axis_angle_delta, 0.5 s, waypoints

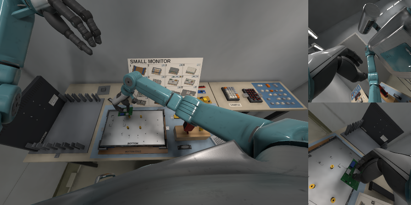R 470 61 120, -11 -9 -99, 23 97 -11, 17, tips 15 27 124, 21 59 125, 4 60 125. L 400 60 528, -46 -46 -76, 54 54 -65, 34, tips 15 -22 124, 21 -72 125, 4 -71 125. Base. Head -16 54. Camera 105 -19 658, 56 -16 -81, -27 -96 0

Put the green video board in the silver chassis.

right position: -0.9 5.8 -6.0; rotation: 0.63 -0.76 -0.17 8.4; gripper: 0.2; thumb: 0.1 1.6 -0.4; index: -0.1 -0.9 -0.4; middle: 0.0 -0.6 -0.3
left position: 0.0 0.0 0.0; rotation: 0.21 -0.94 0.27 0.5; gripper: 3.4; thumb: 0.0 0.0 0.0; index: 0.0 0.0 -0.1; middle: 0.0 0.0 0.0
base: 0.0 0.1 0.0
